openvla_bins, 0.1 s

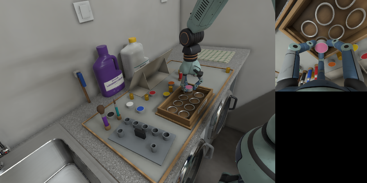R 262 -22 729, 16 83 54, -92 -7 38, 33, tips 0 -23 146, 21 12 146, -22 13 146. Base. Camera 475, -15 -82 -55

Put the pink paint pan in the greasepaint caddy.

128 131 130 128 128 128 33 128 128 128 128 128 128 128 128 128 128 128 128
